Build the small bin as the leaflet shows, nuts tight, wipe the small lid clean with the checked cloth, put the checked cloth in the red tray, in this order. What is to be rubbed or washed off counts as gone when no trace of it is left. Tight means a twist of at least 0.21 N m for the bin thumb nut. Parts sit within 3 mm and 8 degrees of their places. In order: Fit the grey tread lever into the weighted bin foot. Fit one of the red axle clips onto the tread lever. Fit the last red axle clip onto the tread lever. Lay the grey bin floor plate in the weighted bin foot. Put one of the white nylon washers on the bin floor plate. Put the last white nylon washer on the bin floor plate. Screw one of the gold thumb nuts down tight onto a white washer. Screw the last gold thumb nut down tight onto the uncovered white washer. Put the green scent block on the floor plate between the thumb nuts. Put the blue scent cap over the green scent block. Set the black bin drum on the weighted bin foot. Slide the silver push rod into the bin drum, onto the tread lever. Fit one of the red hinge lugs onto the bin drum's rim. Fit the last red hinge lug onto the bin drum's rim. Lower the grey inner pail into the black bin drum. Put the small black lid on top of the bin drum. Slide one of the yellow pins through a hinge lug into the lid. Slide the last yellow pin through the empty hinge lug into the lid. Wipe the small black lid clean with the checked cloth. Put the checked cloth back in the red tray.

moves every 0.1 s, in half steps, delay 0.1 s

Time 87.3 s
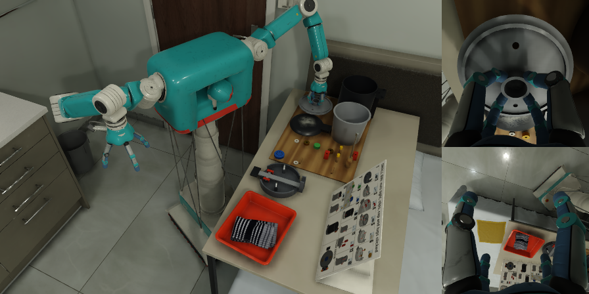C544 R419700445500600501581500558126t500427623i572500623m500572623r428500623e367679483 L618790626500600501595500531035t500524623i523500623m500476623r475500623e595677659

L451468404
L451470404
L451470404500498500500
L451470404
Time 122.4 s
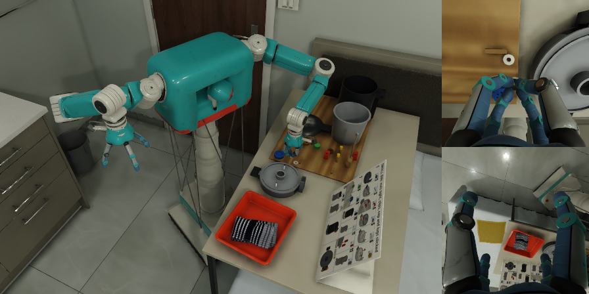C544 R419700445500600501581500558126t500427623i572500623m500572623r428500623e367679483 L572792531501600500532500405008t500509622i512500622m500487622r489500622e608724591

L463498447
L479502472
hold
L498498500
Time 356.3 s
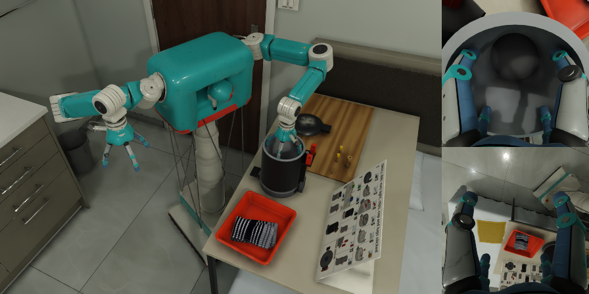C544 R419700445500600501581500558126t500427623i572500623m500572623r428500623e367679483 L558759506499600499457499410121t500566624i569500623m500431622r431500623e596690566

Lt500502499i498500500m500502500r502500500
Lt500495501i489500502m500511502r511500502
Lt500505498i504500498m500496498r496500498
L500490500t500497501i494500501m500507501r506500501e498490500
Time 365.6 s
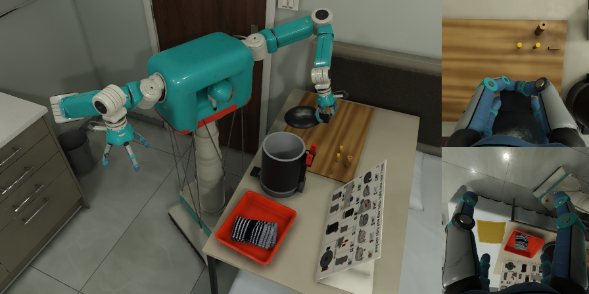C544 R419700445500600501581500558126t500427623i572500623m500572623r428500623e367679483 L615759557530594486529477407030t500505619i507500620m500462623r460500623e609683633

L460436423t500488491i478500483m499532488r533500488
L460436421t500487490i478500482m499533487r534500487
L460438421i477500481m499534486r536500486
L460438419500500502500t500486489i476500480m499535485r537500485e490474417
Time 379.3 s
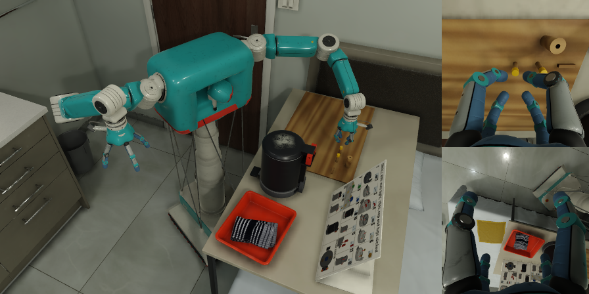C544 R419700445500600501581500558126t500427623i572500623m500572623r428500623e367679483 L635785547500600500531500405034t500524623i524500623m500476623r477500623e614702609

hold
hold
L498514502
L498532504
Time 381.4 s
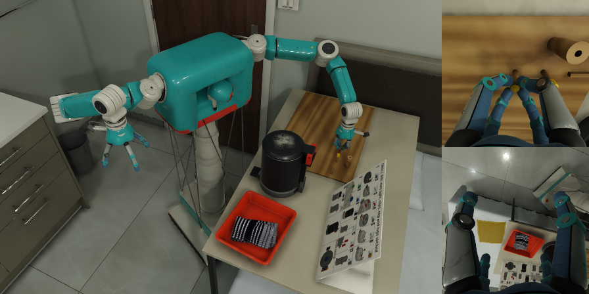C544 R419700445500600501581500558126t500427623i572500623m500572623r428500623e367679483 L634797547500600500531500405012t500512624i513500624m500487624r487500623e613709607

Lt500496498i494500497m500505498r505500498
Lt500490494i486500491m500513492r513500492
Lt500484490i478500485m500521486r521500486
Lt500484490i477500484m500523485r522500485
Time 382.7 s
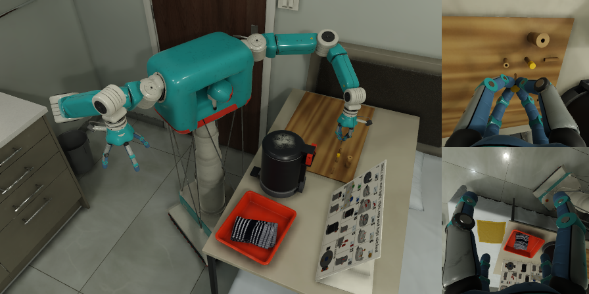C544 R419700445500600501581500558126t500427623i572500623m500572623r428500623e367679483 L631780545492598482532486406008t500510623i511500623m500489623r489500623e614700617

L436436458441498530500
L434436456443500530500
L433438454442500528500
L431442452442498528500
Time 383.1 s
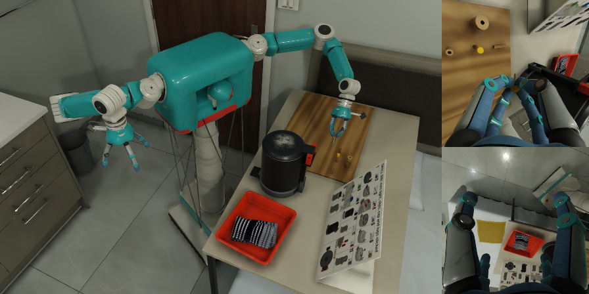C544 R419700445500600501581500558126t500427623i572500623m500572623r428500623e367679483 L617766535473578444539455419008t500510623i511500623m500489623r489500623e612700630

L429446453443498530500
L431452454443500530500
L438460460441500530500
L451476467441498530500
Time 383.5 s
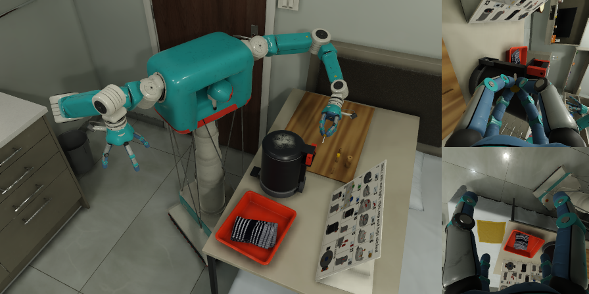C544 R419700445500600501581500558126t500427623i572500623m500572623r428500623e367679483 L602754524461541417551435444008t500510623i511500623m500489623r489500623e611711636

L465490475445498529500
L483498488466498517500
L494498497487500507500
L496496500
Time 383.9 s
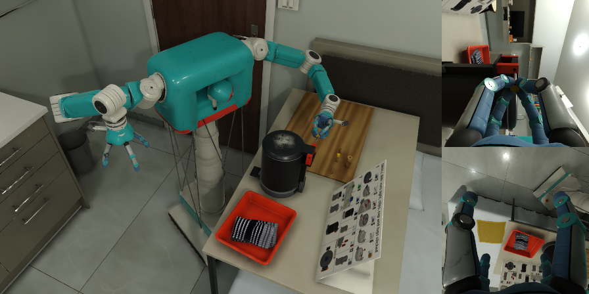C544 R419700445500600501581500558126t500427623i572500623m500572623r428500623e367679483 L594750518458501409564429469008t500510623i511500623m500489623r489500623e603738636

hold
hold
hold
L498500500
hold
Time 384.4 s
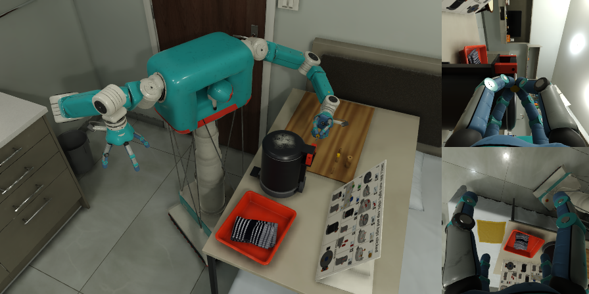C544 R419700445500600501581500558126t500427623i572500623m500572623r428500623e367679483 L594750518457500409564429470008t500510623i511500623m500489623r489500623e603739636

hold
hold
L495500488502502498500
L492504479504506498500
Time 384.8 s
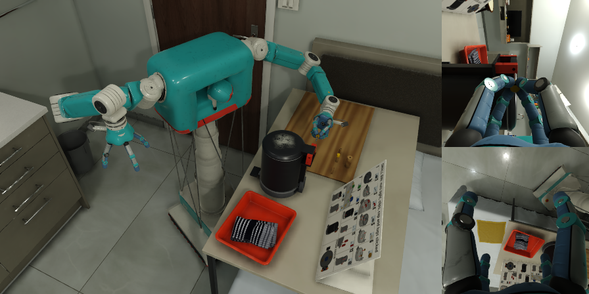C544 R419700445500600501581500558126t500427623i572500623m500572623r428500623e367679483 L594750518457500410564429470008t500510623i511500623m500489623r489500623e603739636

L492502485
hold
hold
L500496502
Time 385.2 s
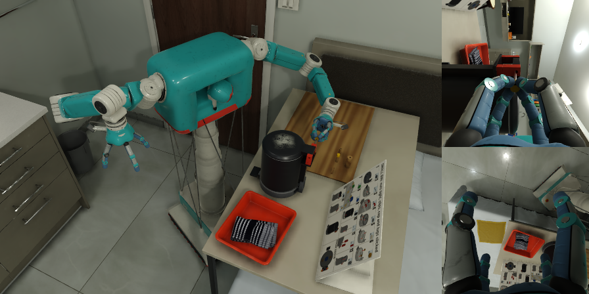C544 R419700445500600501581500558126t500427623i572500623m500572623r428500623e367679483 L592751515455502411563429467008t500510623i511500623m500489623r489500623e604739633

hold
hold
hold
L500496500
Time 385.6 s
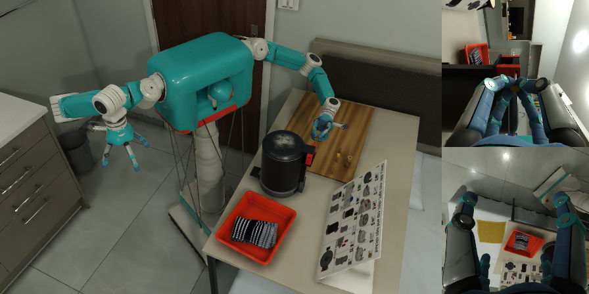C544 R419700445500600501581500558126t500427623i572500623m500572623r428500623e367679483 L593751515455502411563429467008t500510623i511500623m500489623r489500623e604738633

hold
Li478500486m500522485
L500498502
hold
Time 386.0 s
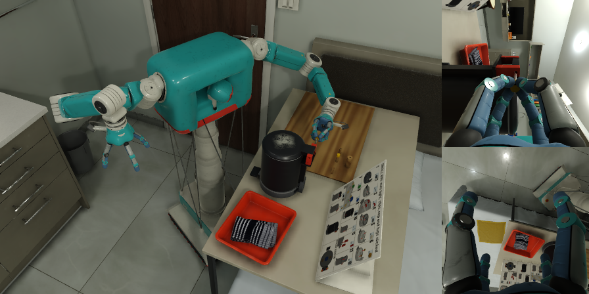C544 R419700445500600501581500558126t500427623i572500623m500572623r428500623e367679483 L593751515455502411563429467008t500510623i511500623m500489623r489500623e604738632

hold
L498498500502500500500
L496498496
L493498491
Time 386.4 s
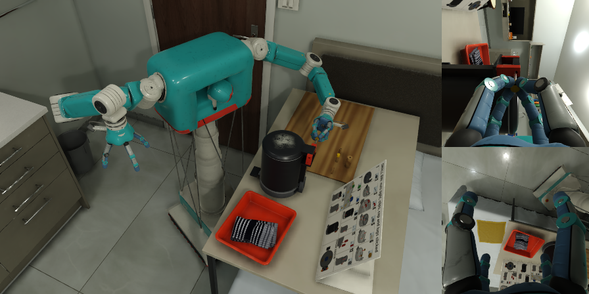C544 R419700445500600501581500558126t500427623i572500623m500572623r428500623e367679483 L593751515455502411563430467008t500510623i511500623m500489623r489500623e604738633

L493498487
L493498487
L493496489500500498500
L493498489
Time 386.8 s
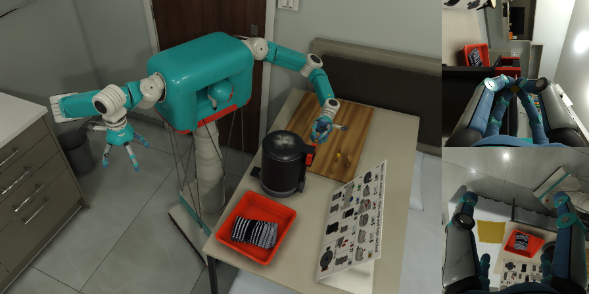C544 R419700445500600501581500558126t500427623i572500623m500572623r428500623e367679483 L591751512455502411563430467008t500510623i511500623m500489623r489500623e604738630

L493498487
L493498487
L495498490t500490494i485501491m500516490r515501491
Li485501491r515501491
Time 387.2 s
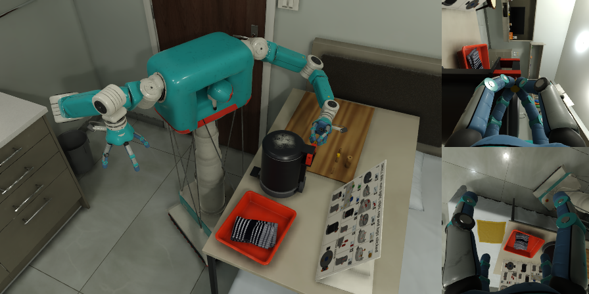C544 R419700445500600501581500558126t500427623i572500623m500572623r428500623e367679483 L590751509455503411562429467008t500510623i511500623m500489623r489500623e605739628

Lt500489494i485501491r515501491
L498498502i484501491r515501491
hold
L498498498
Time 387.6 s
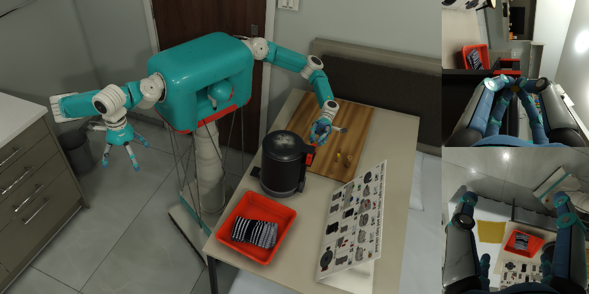C544 R419700445500600501581500558126t500427623i572500623m500572623r428500623e367679483 L590751509455503411562429467008t500510623i511500623m500489623r489500623e605739627

L495498492498498500500
L493498489
L491500489498498502500
L493500491498498502500
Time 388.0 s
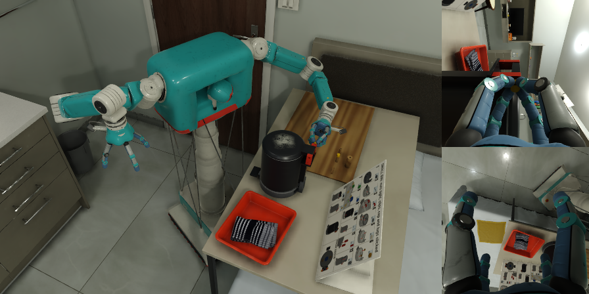C544 R419700445500600501581500558126t500427623i572500623m500572623r428500623e367679483 L589751507456502410563429468008t500510623i511500623m500489623r489500623e604740626

hold
Lt500487493i482501490m500518489r517501490
Lt500486491i480501487m500520487r519501488
Lt500484490i478501486m500522485r521501486
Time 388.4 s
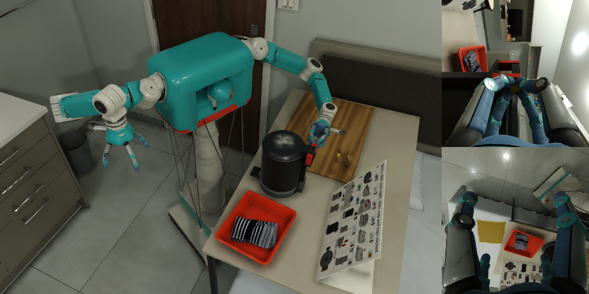C544 R419700445500600501581500558126t500427623i572500623m500572623r428500623e367679483 L588751506457501410564429469008t500510623i511500623m500489623r489500623e604741625

Lt500492496i488500494m500512494r511500494
Lt500501500i500500501m500500501r500500501
Lt500502500i502500500m500498500r498500500
Lt500503500i503500500m500497500r497500500
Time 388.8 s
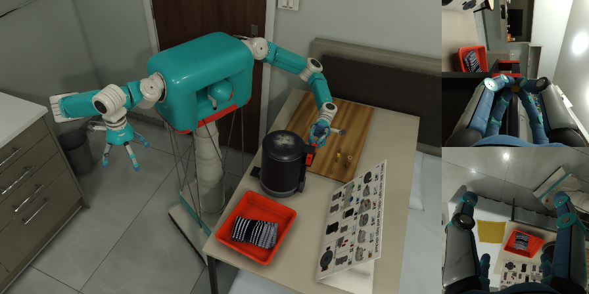C544 R419700445500600501581500558126t500427623i572500623m500572623r428500623e367679483 L588751506457501410564429469011t500512623i512500624m500487624r487500624e604741625

Lt500503500i504500499m500496499r497500499
Lt500508500i508500500m500492500r492500500
Li507500500m500494500
Lr495500500
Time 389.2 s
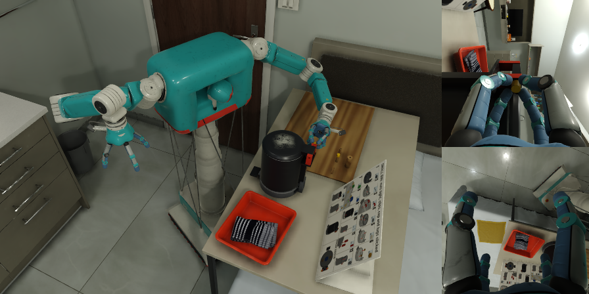C544 R419700445500600501581500558126t500427623i572500623m500572623r428500623e367679483 L588751506457501410564429469021t500517623i517500623m500483623r483500623e604741625

Lm500498500r498500500
hold
L503496510
L510496523
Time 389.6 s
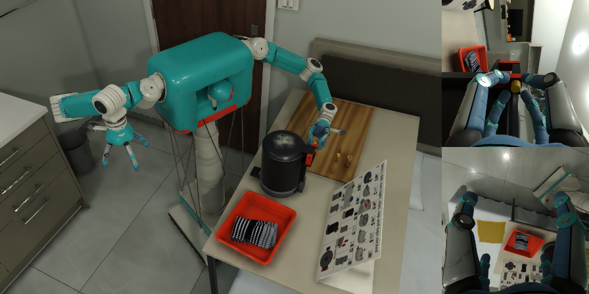C544 R419700445500600501581500558126t500427623i572500623m500572623r428500623e367679483 L588751506457501410564429469027t500521623i520500623m500480623r480500623e604741625

L515498535
L516498539
L513496529
L505496514
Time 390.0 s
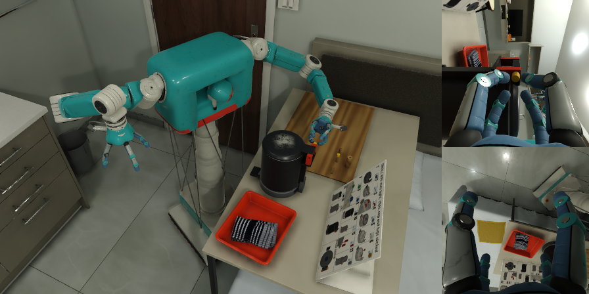C544 R419700445500600501581500558126t500427623i572500623m500572623r428500623e367679483 L591751513457501410564429469028t500521623i520500623m500480623r480500623e603740631

hold
hold
hold
L498480500519500490500
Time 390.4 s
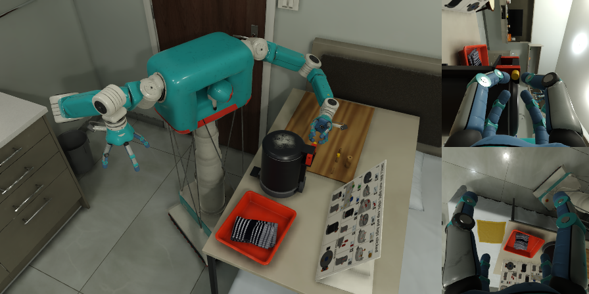C544 R419700445500600501581500558126t500427623i572500623m500572623r428500623e367679483 L592751514457501410564429469028t500521623i520500623m500480623r480500623e603740632

L496462498540502480500
L498454498548502475500e549336483
L498456500546500477500e529350471
L500458500544500480500e517374470
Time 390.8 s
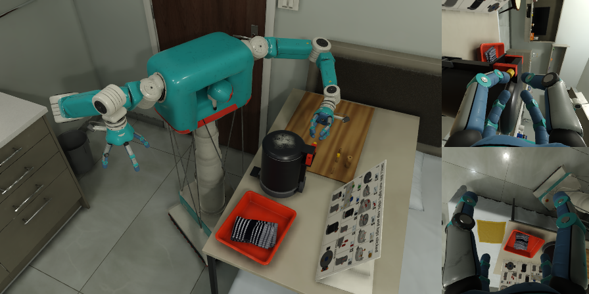C544 R419700445500600501581500558126t500427623i572500623m500572623r428500623e367679483 L591745513458531415554432449028t500521623i520500623m500480623r480500623e611717630

L500458502544500480500e505400465
L496452498552502475500e500416458
Re502504498 L496442496565502470500e497424430
L499438494573500465500
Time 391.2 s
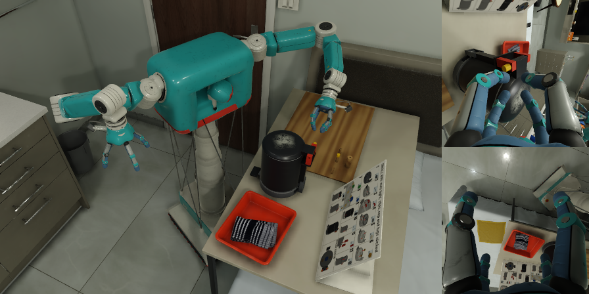C544 R419700445500600501581500558126t500427623i572500623m500572623r428500623e367679483 L591737514466566433542447426028t500521623i520500623m500480623r480500623e613694623

L499440492577498460500
L497456494579500460500
L495474492577500462500
L493488495560500472500
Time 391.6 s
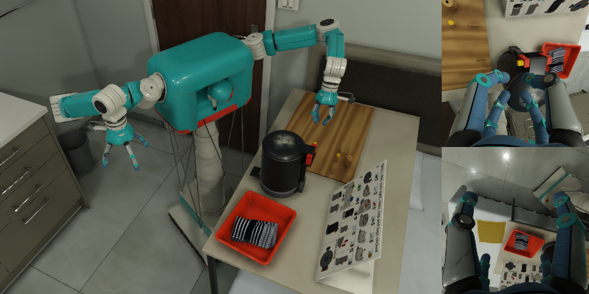C544 R419700445500600501581500558126t500427623i572500623m500572623r428500623e367679483 L593727514494599488533491406028t500521623i520500623m500480623r480500623e606677591

L494494499529502487500
hold
hold
hold
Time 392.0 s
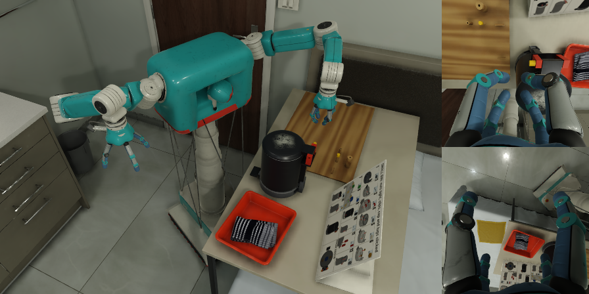C544 R419700445500600501581500558126t500427623i572500623m500572623r428500623e367679483 L593726514500600501533501406028t500521623i520500623m500480623r480500623e603675584

L496500498500500500500
hold
B500500506
B500500515
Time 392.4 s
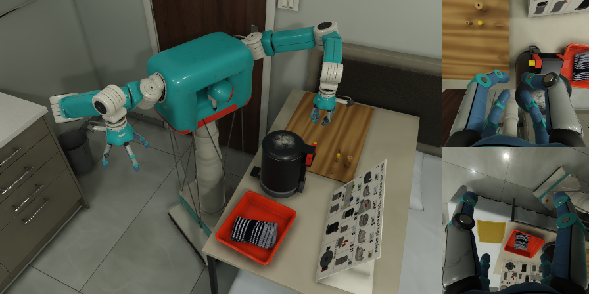C544 R419700445500600501581500558126t500427623i572500623m500572623r428500623e367679483 L592727514500600501533501406028t500521623i520500623m500480623r480500623e603675584

B500500528
R500498502 L500496504 B500501539
B500502548
L502498502 B500503556
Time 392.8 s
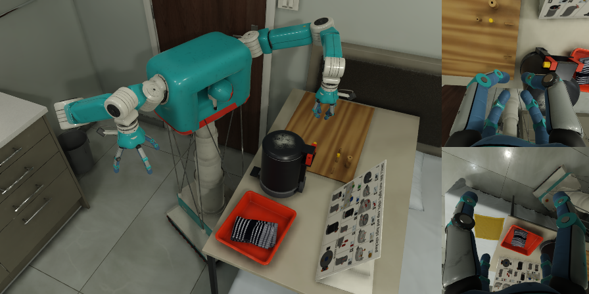C544 R431700440500600501576500565126t500427623i572500623m500572623r428500623e374679475 L597726524500600501541501409028t500521623i520500623m500480623r480500623e602675593

R502498500 B500505564
B500507570
L500498502 B500509573
R502498500 B499511577
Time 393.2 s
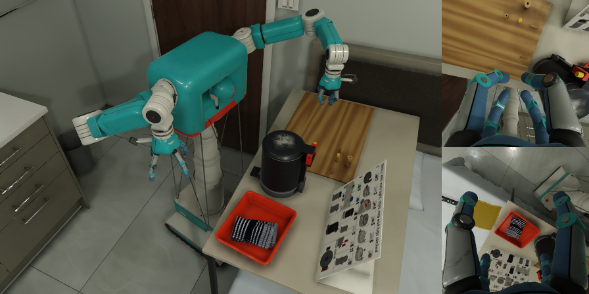C544 R458700433499600501562500579126t500427623i572500623m500572623r428500623e395679457 L605726548499600501558501418028t500521623i520500623m500480623r480500623e597675615

B499513576
B499516574
B498519571
B498521565
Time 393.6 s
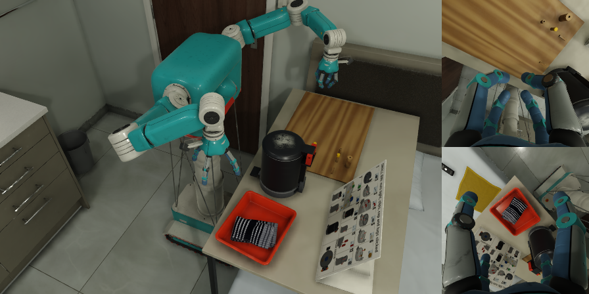C544 R494700431499600501541500591126t500427623i572500623m500572623r428500623e427680439 L609726578499600500576501435028t500521623i520500623m500480623r480500623e585675642

B498524563
B498526557
B499528551
B500529547
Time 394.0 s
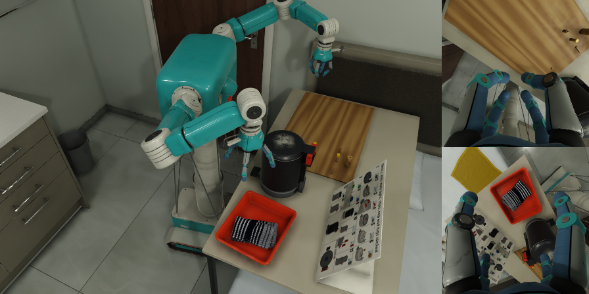C544 R518700435499600500525500597126t500427623i572500623m500572623r428500623e452680431 L606727599499600500586501448028t500521623i520500623m500480623r480500623e571675659

R497498500 B501531536
B502532525
B503533516
L498496499 B503534511
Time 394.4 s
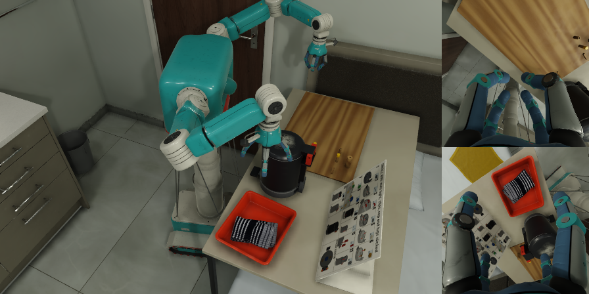C544 R530700439499600500516500599126t500427623i572500623m500572623r428500623e466679429 L603726610499600500590501456028t500521623i520500623m500480623r480500623e562675667

B501534515
L497496500 B499534526
B496534542
L497498503 B494534558
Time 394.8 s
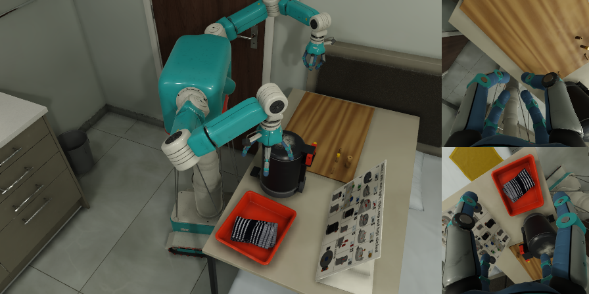C544 R531700440499600500514500599126t500427623i572500623m500572623r428500623e467679429 L601726612499600500591501458028t500521623i520500623m500480623r480500623e559675669

R499498502 L497498503 B492534575
R501498501 L499498504 B489535586
B488535594
R499496501e499494501 B487536600
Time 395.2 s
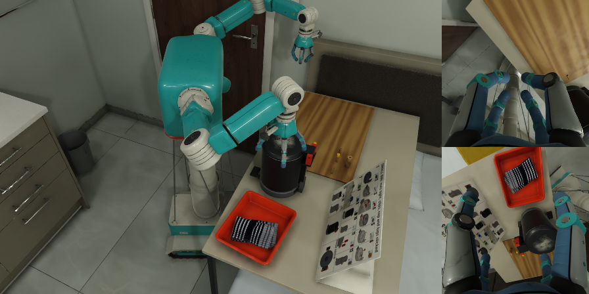C544 R544700449499600500500500600126t500427623i572500623m500572623r428500623e480680429 L589727630499600500596501471028t500521623i520500623m500480623r480500623e542675678

B486537604
R501498502 L498498501 B485539607
R500498500500498500500 B485540609
R500498500 B485542609
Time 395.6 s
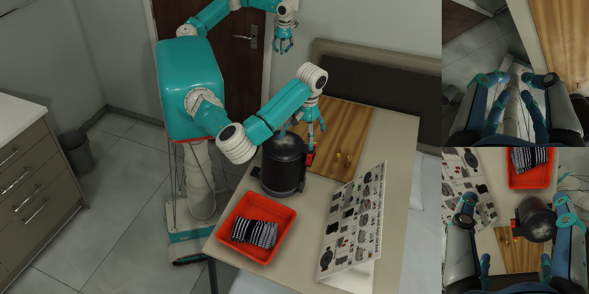C544 R564700467499600500478500598126t500427623i572500623m500572623r428500623e506679433 L568726654499600500600501493028t500521623i520500623m500480623r480500623e512675690

L500498500 B485544608
B484546605
B485548600
B487550593
